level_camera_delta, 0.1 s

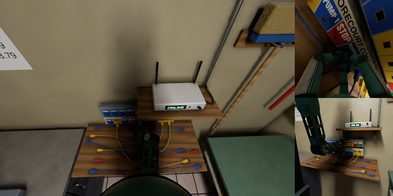R -54 765 470, -7 50 86, 85 -42 31, 5, tips 0 -14 150, 2 1 150, -14 8 150. Base. Camera 1733, 0 73 69, 100 0 0

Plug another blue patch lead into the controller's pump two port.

R500501510500500500495t499520489i493494495m520480484 B500500500
